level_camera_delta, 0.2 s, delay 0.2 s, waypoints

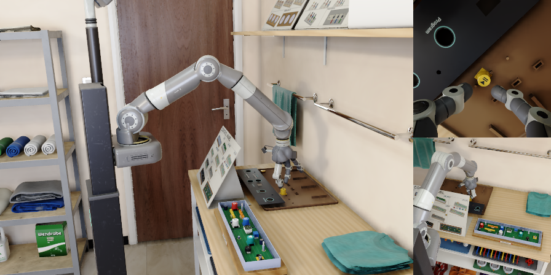R 322 668 1709, 4 100 5, 61 -6 79, 27, tips 0 -26 176, 30 124 157, 0 24 178, -30 125 157. Base. Camera 738, -1 26 97, 100 4 0

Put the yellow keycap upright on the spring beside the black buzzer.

R503505506500500499499t500501500i500500500m500500500r500500501 B500500500
